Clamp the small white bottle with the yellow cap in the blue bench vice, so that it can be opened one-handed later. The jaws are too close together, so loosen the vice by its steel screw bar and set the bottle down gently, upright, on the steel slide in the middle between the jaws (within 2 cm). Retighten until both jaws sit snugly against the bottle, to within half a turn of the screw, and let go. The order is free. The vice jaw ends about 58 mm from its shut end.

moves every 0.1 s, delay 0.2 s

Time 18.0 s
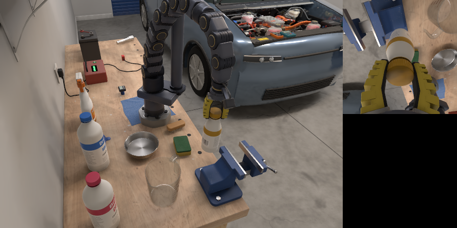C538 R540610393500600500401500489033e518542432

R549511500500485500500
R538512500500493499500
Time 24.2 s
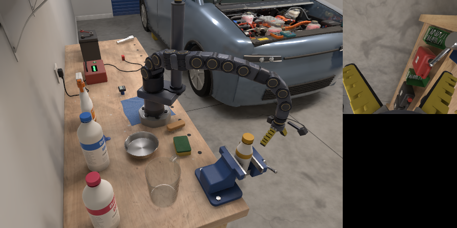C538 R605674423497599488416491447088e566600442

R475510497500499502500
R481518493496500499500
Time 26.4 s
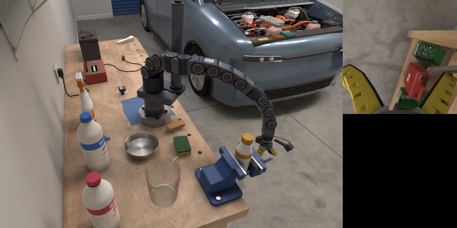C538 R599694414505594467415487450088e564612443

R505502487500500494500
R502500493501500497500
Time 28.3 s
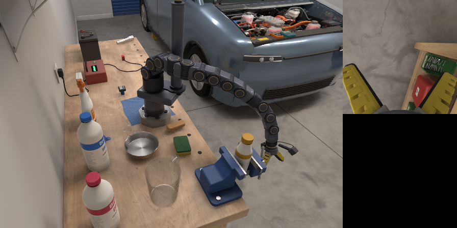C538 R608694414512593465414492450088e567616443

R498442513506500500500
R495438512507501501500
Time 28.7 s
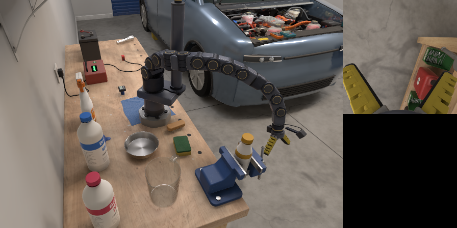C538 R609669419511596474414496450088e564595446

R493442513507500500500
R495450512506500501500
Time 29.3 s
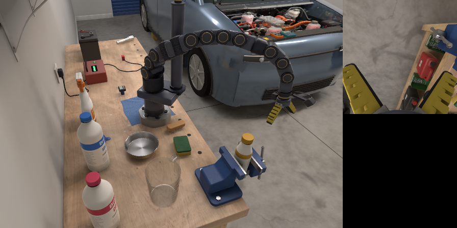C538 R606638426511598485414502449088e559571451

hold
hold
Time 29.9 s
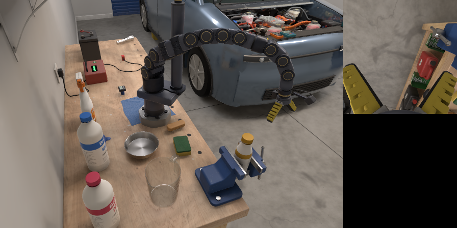C538 R606639426511598485414502450088e559571451

hold
hold
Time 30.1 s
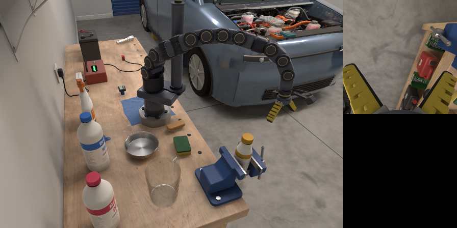C538 R606639426511598485414502450088e559571451

done
